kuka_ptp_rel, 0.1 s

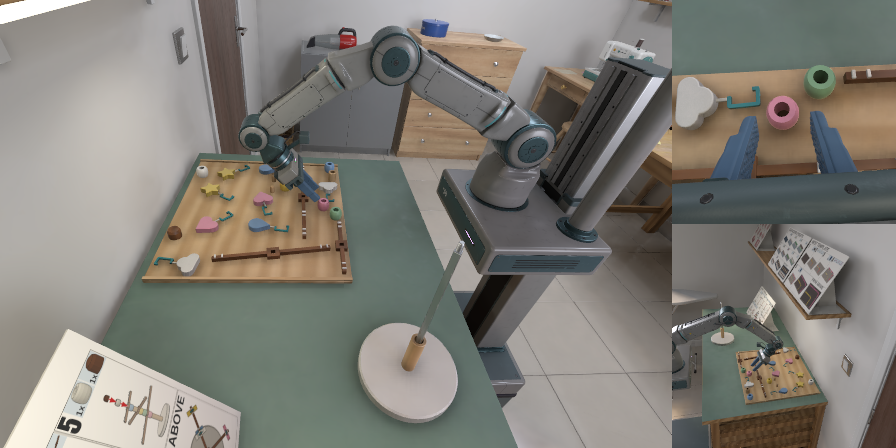R joints 3 60 0 69 -4 92 -4, 555 -45 70, -66 -3 -75, -4 100 0, 42. Torso joints 543. Base. Camera 587 721 597, -10 -76 -64, -99 6 8

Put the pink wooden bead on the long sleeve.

PTP_REL {A1 0.02, A2 0.01, A3 -0.01, A4 0.48, A5 -0.01, A6 -0.48, A7 0.02}
